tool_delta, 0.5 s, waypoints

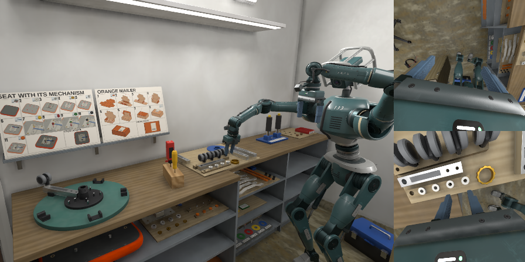R 209 515 1456, -12 98 17, 80 -1 60, 38. L 501 206 1060, 0 100 0, -24 0 97, 110. Base. Camera 1408, 0 25 97, 100 -1 0

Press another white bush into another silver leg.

R522471540501506499500 L500500500 B500500500
